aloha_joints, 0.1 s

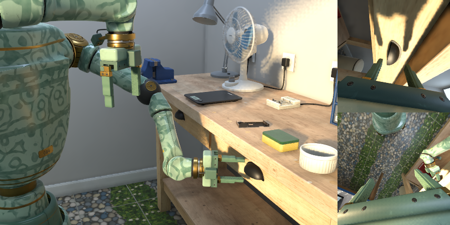R joints 130 16 -101 91 -96 106 -142, 480 -35 346, 0 0 -100, 0 100 0, 110. L joints 76 18 -124 55 6 -86 77, 712 270 51, 95 33 0, 0 1 100, 59. Torso joints 255. Camera 918 -708 548, -41 86 -30, 91 42 -1
[1.318, 0.319, -2.166, 0.966, 0.100, -1.502, 1.338, 0.54, 2.265, 0.280, -1.762, 1.587, -1.680, 1.849, -2.478, 1.00, 0.255]

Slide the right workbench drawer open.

[1.308, 0.310, -2.149, 0.882, 0.050, -1.408, 1.318, 0.54, 2.267, 0.281, -1.761, 1.588, -1.680, 1.850, -2.479, 1.00, 0.255]
